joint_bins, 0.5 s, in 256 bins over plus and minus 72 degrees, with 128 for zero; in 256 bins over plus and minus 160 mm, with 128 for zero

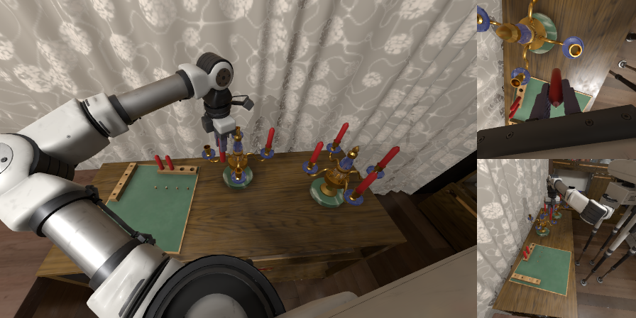R joints -48 107 75 115 70 95 7, 653 -90 1075, 3 0 -100, -97 -23 -3, 19. Torso joints 654. Base. Camera 246 -23 1445, 66 -20 -73, -29 -96 0

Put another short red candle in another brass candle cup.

133 130 128 138 126 123 113 34 128 128 128 128
